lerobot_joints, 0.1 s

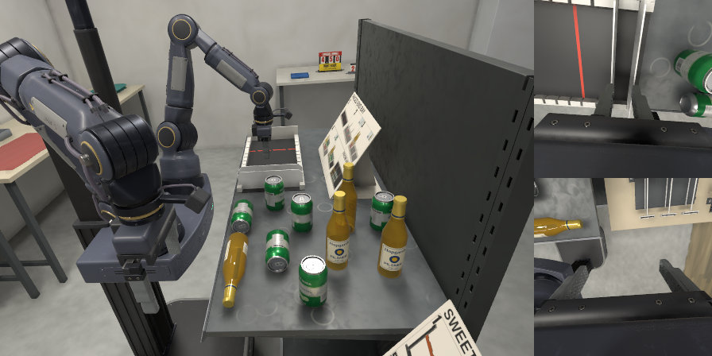R joints 27 -13 -13 102 -18 78 -38, 233 -467 276, 0 0 -100, 0 -100 0, 110. L joints -18 13 -21 120 -20 50 11, 365 246 135, 0 0 -100, 0 -100 0, 26. Torso joints 575. Base. Camera 439 -827 652, -6 86 -50, 100 3 -7
{"right_j1.pos": 26.7, "right_j2.pos": -13.4, "right_j3.pos": -12.8, "right_j4.pos": 102.5, "right_j5.pos": -18.5, "right_j6.pos": 78.2, "right_j7.pos": -37.7, "right_grip.pos": 100, "left_j1.pos": -18.2, "left_j2.pos": 12.6, "left_j3.pos": -21.1, "left_j4.pos": 119.5, "left_j5.pos": -20.3, "left_j6.pos": 49.7, "left_j7.pos": 11.0, "left_grip.pos": 24, "t1.pos": 574.6, "forward.pos": 0.0, "left.pos": 0.0, "turn_left.pos": 0.0}

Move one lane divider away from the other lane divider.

{"right_j1.pos": 26.8, "right_j2.pos": -13.3, "right_j3.pos": -13.0, "right_j4.pos": 102.4, "right_j5.pos": -18.6, "right_j6.pos": 78.0, "right_j7.pos": -37.9, "right_grip.pos": 100, "left_j1.pos": -14.6, "left_j2.pos": 15.3, "left_j3.pos": -22.4, "left_j4.pos": 119.4, "left_j5.pos": -20.1, "left_j6.pos": 45.4, "left_j7.pos": 7.1, "left_grip.pos": 24, "t1.pos": 574.7, "forward.pos": 0.1, "left.pos": -0.1, "turn_left.pos": 0.0}
